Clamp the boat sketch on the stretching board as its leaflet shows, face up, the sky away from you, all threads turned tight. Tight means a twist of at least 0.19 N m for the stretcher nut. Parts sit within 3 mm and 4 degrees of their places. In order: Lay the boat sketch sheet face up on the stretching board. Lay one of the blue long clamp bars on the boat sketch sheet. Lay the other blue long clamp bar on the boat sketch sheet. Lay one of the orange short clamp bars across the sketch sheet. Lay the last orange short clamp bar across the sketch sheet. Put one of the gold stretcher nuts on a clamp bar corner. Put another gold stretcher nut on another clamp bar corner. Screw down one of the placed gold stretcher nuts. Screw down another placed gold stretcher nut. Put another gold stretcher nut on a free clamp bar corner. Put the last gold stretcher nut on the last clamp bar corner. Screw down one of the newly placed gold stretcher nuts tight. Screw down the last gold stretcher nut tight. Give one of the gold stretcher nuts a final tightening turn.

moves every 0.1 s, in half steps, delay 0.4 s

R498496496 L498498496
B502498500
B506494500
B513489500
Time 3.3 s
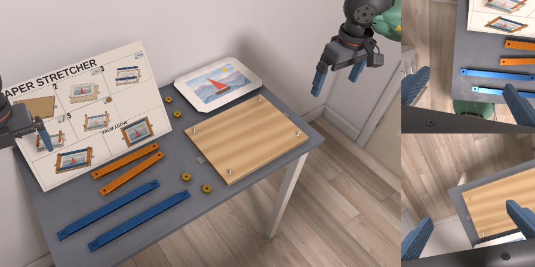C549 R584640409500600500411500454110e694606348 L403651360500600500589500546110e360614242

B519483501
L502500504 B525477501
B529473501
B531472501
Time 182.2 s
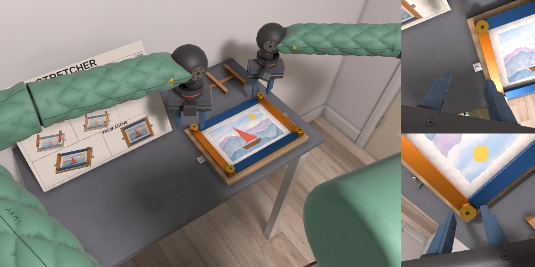C549 R553697464500600501400500493038e672623425 L494676407500600500600500503050e395608330

R498496496499500498462
hold
R499498498500500500500
hold
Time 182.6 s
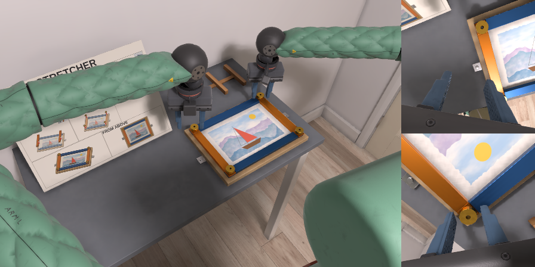C549 R553700464500600501400500493038e672625426 L495676407500600500600500503050e395608331

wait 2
R499498498500544500500
R499498498501590502500e491500504
R499498498501606502500
R499498498502608499500
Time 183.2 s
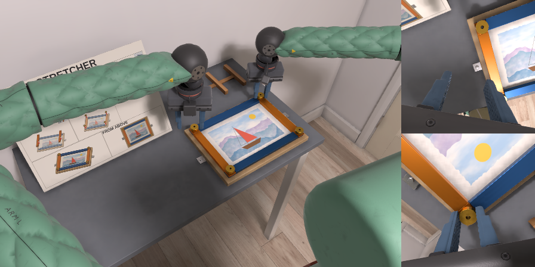C549 R553700464501600500400501493024e672625426 L495676407500600500600500503050e395608331

R499498498502610499500
R499498498500610500500e487504506
R499498498501610502500
R499498498502608499500
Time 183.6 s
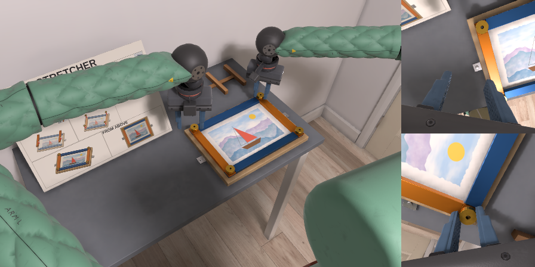C549 R553700464500600500410500543024e672624426 L495676407500600500600500503050e395608331

R499496498502610499500e487500506
R499496498502610499500
R499496498503608501500
R499496498503610501500e491504504
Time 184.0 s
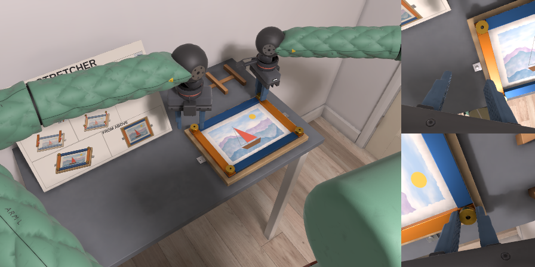C549 R553700464500600500478500597024e672625426 L495676407500600500600500503050e395608331

R499496498502610499500
R499496498500610500500
R498496496500608500500e487502506
R500496496502610499500
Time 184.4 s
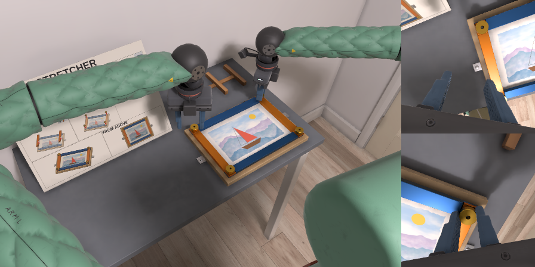C549 R553700464500600500555500584025e672625426 L495676407500600500600500503050e395608331

R498496496502608499500
R499496498500590500500
R499498498500548500500
hold
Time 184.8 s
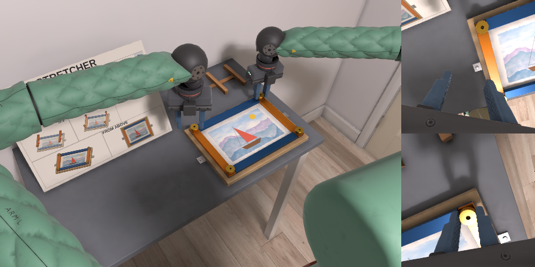C549 R553700464500600500596500528024e672625426 L495676407500600500600500503050e395608330

R498498496500502500500
hold
R498498496500510500500e487498506
R498498496500530500500e487498506
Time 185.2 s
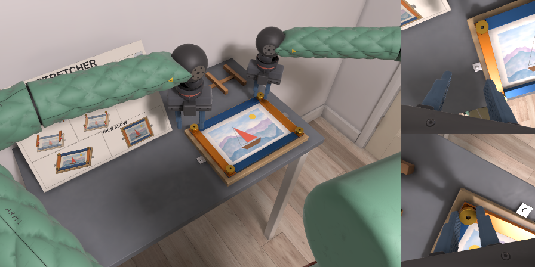C549 R553700464500600500595500469025e672625426 L495676407500600500600500503050e395608330

R498498496500534500500
R499498498500520500500
hold
hold
